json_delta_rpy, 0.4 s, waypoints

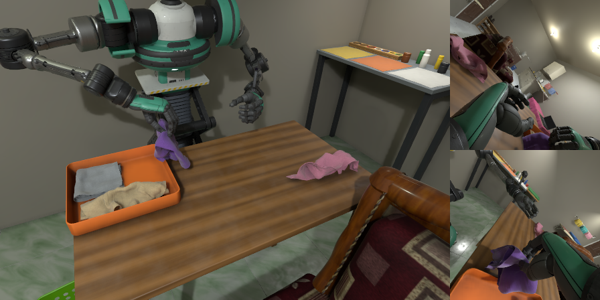R 443 -169 132, 14 20 -97, 14 97 22, 1, tips 16 42 122, 21 58 125, 4 57 124, -12 54 122, -27 56 109. L 450 69 164, 26 -96 9, -97 -26 1, 26, tips 15 -26 124, 21 -67 125, 4 -67 125, -13 -68 121, -28 -69 109. Base. Camera 1140 -333 541, -73 38 -56, 46 89 1

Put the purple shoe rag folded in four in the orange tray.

{"right": {"position": {"x": -6.1, "y": -96.1, "z": -64.0}, "rotation": {"roll": 16.0, "pitch": 0.3, "yaw": -0.3}, "grip": 0.00, "thumb": {"thumb_x": 0.0, "thumb_y": 4.7, "thumb_z": -1.0}, "index": {"index_x": -0.5, "index_y": -3.4, "index_z": -1.7}, "middle": {"middle_x": 0.1, "middle_y": -1.7, "middle_z": -0.7}, "ring": {"ring_x": 0.0, "ring_y": 0.2, "ring_z": 0.0}, "little": {"little_x": 0.1, "little_y": 0.0, "little_z": 0.0}}, "left": {"position": {"x": 0.2, "y": 0.0, "z": -0.1}, "thumb": {"thumb_x": 0.1, "thumb_y": 0.2, "thumb_z": 0.0}, "index": {"index_x": -0.1, "index_y": 0.5, "index_z": 0.0}, "middle": {"middle_x": 0.0, "middle_y": -0.1, "middle_z": 0.0}, "ring": {"ring_x": 0.0, "ring_y": -0.1, "ring_z": 0.0}, "little": {"little_x": 0.0, "little_y": -0.2, "little_z": 0.0}}}
